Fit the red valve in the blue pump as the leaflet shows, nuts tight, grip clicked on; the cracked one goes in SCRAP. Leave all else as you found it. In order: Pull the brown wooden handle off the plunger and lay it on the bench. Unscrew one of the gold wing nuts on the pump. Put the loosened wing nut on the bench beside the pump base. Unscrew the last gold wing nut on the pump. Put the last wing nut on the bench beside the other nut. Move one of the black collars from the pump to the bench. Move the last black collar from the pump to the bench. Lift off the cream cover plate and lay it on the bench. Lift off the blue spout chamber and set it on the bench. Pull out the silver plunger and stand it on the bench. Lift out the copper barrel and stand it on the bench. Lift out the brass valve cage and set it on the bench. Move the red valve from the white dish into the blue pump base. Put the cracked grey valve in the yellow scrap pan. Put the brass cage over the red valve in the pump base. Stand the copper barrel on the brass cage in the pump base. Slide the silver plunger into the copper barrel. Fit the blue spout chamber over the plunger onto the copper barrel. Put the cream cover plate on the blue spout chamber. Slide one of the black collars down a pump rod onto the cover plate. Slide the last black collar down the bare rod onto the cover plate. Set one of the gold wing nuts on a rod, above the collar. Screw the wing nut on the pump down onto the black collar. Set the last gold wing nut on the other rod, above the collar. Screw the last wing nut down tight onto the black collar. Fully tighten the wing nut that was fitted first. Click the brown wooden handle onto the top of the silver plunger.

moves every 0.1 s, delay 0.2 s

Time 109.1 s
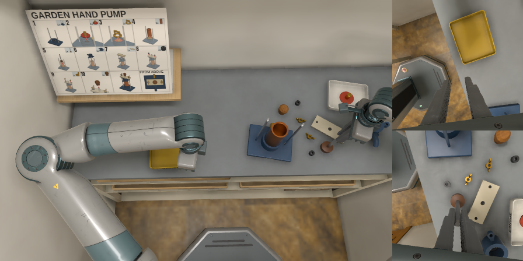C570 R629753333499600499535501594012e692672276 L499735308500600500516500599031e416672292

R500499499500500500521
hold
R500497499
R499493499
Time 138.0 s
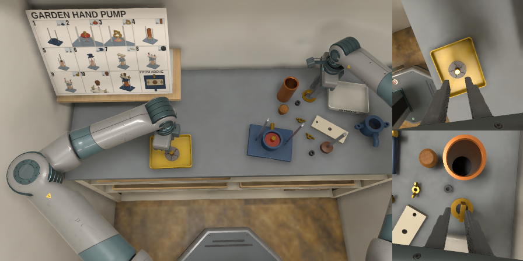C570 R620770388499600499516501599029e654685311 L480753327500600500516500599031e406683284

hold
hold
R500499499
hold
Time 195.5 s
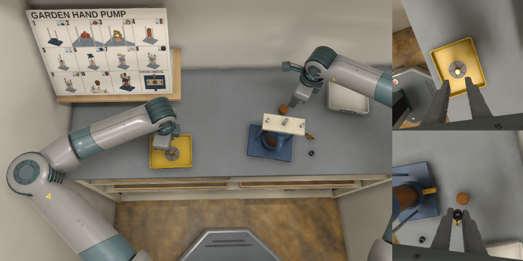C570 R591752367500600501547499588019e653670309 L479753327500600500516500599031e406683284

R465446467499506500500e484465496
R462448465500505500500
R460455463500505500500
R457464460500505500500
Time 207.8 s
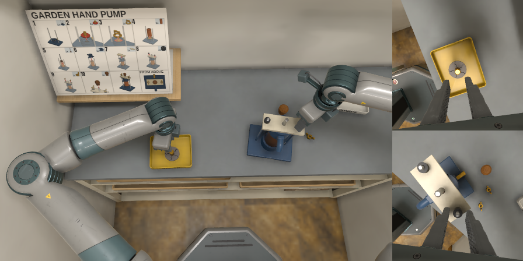C570 R589727336500600500581500559034e664650296 L480753327500600500516500599031e406683284

R531518541500483500500
R529539537500482500500
R523553529500481500500
R518562523501481500500
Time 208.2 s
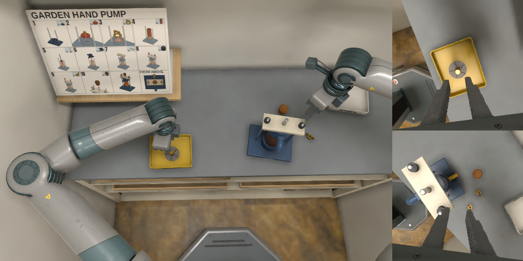C570 R596724345500600500573500568034e665651295 L479753327500600500516500599031e406683284

R515566519501481500500
R514567518501481500500e500537512
R514567517501481500500
R513566515501481500500
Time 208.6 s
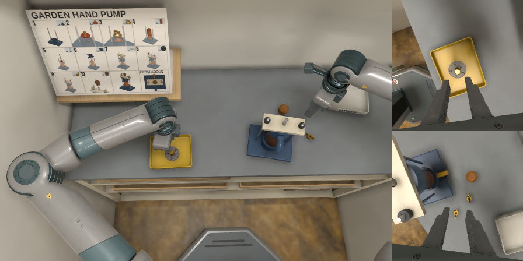C570 R602742354500600499557501582034e666663299 L480753327500600500516500599031e406683284

R511564513501482500500
R509554511501485500500
R506543508501488500500
R504526504
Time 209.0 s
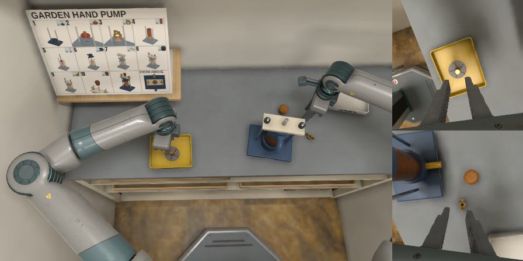C570 R606763360500600499539501592034e666675302 L480753327500600500516500599031e406683284

R502513501501496500500
hold
hold
hold
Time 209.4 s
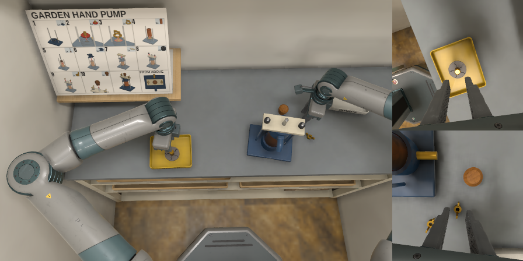C570 R608775362500600500529500596034e665681304 L480753327500600500516500599031e406683284

R500510499
R500520499500499500500
R500525498
R500521499
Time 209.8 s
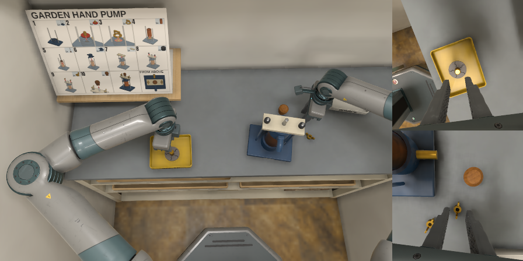C570 R608775362500600500529500596034e665682304 L479753327500600500516500599031e406683284

R500513499
hold
hold
hold
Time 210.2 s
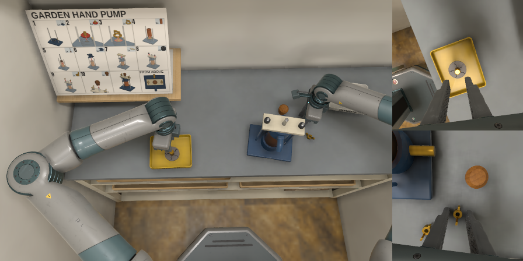C570 R608783362500600500528500596034e665686305 L480753327500600500516500599031e406683284

hold
R500499499500500500474
hold
hold
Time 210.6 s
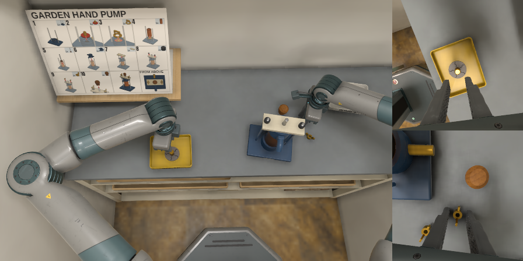C570 R608783362500600500528500596031e665686305 L480753327500600500516500599031e406683284

hold
R499492498500499500500
R498480498500497500500e498487500
R493464496500494500500
R488449493500489500500
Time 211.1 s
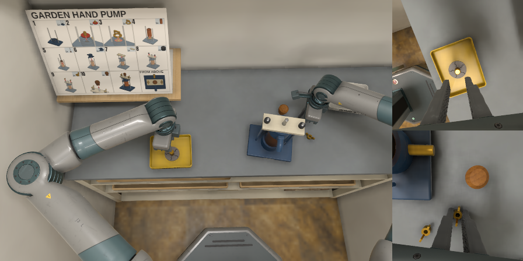C570 R608783362500600500528500596017e665686305 L480753327500600500516500599031e406683284

R482440490500485500500
R477435488500482500500
R473435487500481500500
R470435486500480500500
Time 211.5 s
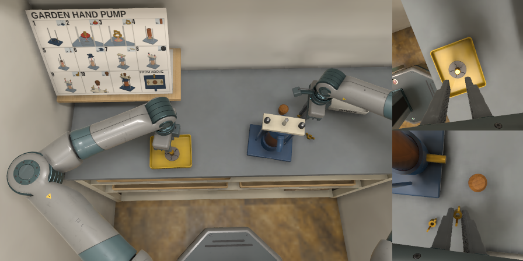C570 R605770360500600500518500598017e665678304 L480753327500600500516500599031e406683284

R469436485499480500500e484467502
R468437484499480500500
R467438483499480500500
R466439482500480500500
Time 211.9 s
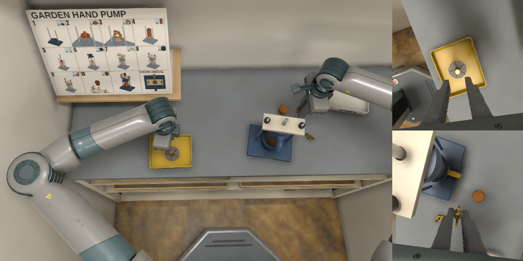C570 R596749357500600501497499600017e662668303 L480753327500600500516500599031e406683284

R462442481500480500500
R458447479500480500500
R451460476500481500500e466476508
R447476474500481500500e463482511
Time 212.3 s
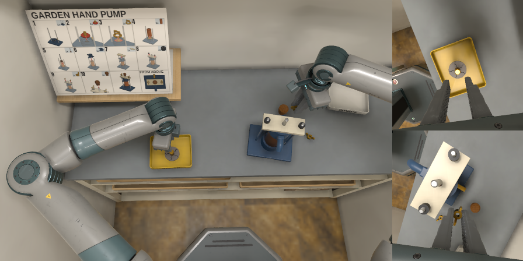C570 R585730351500600500475500597017e656658304 L479753327500600500516500599031e406683284

R448492475500483500500
R456502479500486500500
R469506484499490500500
R483505490
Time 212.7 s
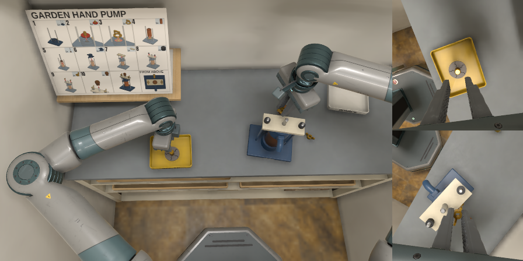C570 R569720344500600501456500590017e646651306 L479753327500600500516500599031e406683284

R493502495500497501500
hold
hold
hold
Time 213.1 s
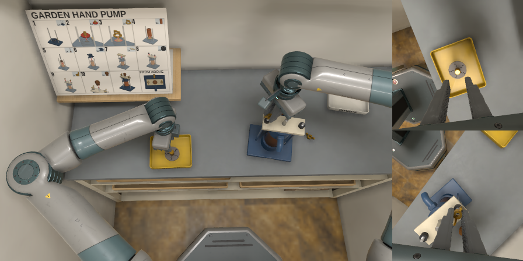C570 R561722340500600500448500585017e640651309 L479753327500600500516500599031e406683284

hold
R501499499
R502499499
hold
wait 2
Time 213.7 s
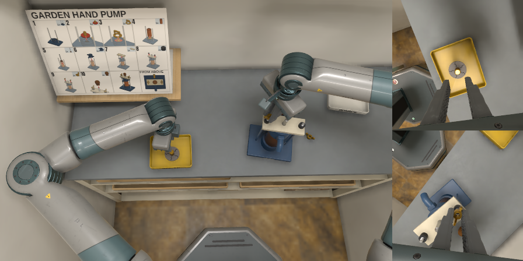C570 R561722340500600500447500585017e640652309 L479753327500600500516500599031e406683284

hold
R501501499
R501504499
R501509499
R501511499
R501509499
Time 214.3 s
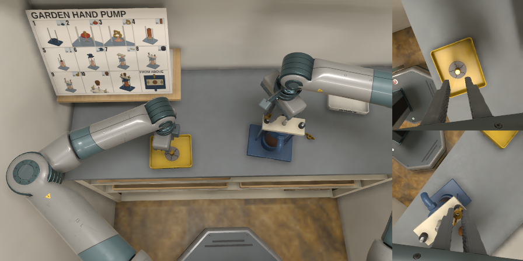C570 R561723340500600500447500585017e641652309 L479753327500600500516500599031e406683284

R501505499
R501502499
hold
R501500499
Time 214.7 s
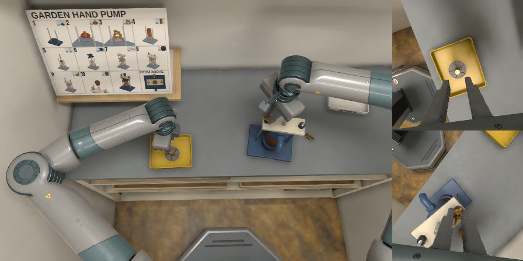C570 R561726341500600500447500585017e641654309 L479753327500600500516500599031e406683284

R501500499
R501501499
hold
hold
R501501499500503500500
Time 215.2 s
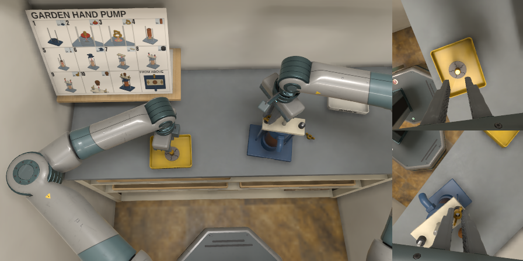C570 R561726341500600500447500585017e641654309 L479753327500600500516500599031e406683284

R501501499500519500500
R501501499500537500500e496492498
R501501499500551500500
R501501499500558500500
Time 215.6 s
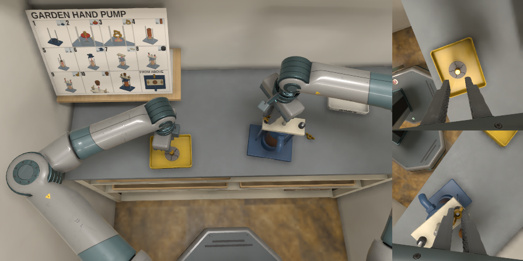C570 R561726341500600500451500587016e641654309 L479753327500600500516500599031e406683284

R501501499500560500500e494485495
R501501500500558500500
R501500500500543500500
hold
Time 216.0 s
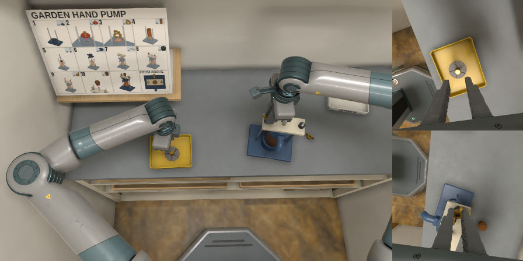C570 R562726340500600500507500600016e640650308 L479753327500600500516500599031e406683284

hold
hold
hold
hold
